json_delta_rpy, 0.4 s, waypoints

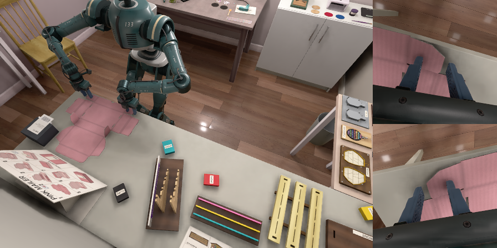R 420 -144 25, -1 6 -100, -8 99 6, 39. L 393 176 25, 0 -5 -100, -10 99 -5, 41. Base. Camera 884 806 976, -49 -26 -83, -47 88 1

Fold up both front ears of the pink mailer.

{"right": {"position": {"x": -0.5, "y": 9.4, "z": -7.1}, "rotation": {"roll": 2.5, "pitch": 0.3, "yaw": 0.1}}, "left": {"position": {"x": 1.2, "y": -9.1, "z": -7.8}, "rotation": {"roll": -1.9, "pitch": -0.4, "yaw": 0.0}}, "base": {"forward": 0.0, "left": -0.1, "turn_left": 0.0}}
